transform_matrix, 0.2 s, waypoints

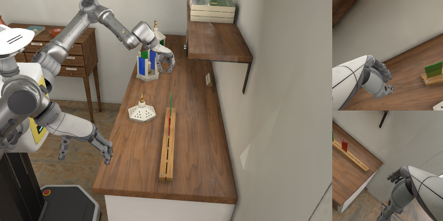R 405 -390 1178, 0 0 -100, 100 0 0, 104, tips 9 -10 133, 25 112 135, 7 113 135, -11 113 131. L 654 306 1086, 2 0 -100, -98 -17 -2, 15, tips 16 -35 134, 25 -66 135, 7 -67 135, -11 -43 71. Base. Camera 583 -923 1703, 6 82 -58, 100 -4 4
right matrix: -0.001 1.000 -0.003 0.405 1.000 0.001 0.001 -0.390 0.001 -0.003 -1.000 1.178; gripper: 0.104; thumb: 0.009 -0.010 0.133; index: 0.025 0.112 0.135; middle: 0.007 0.113 0.135; ring: -0.011 0.113 0.131
left matrix: 0.173 -0.985 0.018 0.654 -0.985 -0.173 0.005 0.306 -0.002 -0.018 -1.000 1.086; gripper: 0.015; thumb: 0.016 -0.035 0.134; index: 0.025 -0.066 0.135; middle: 0.007 -0.067 0.135; ring: -0.011 -0.043 0.071
base: 0.000 0.000 0.000

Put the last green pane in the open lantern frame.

right matrix: -0.001 1.000 -0.002 0.405 1.000 0.001 0.001 -0.390 0.001 -0.002 -1.000 1.178
left matrix: 0.069 -0.997 0.017 0.662 -0.998 -0.069 0.003 0.250 -0.002 -0.017 -1.000 1.084; middle: 0.007 -0.066 0.135; ring: -0.011 -0.044 0.071
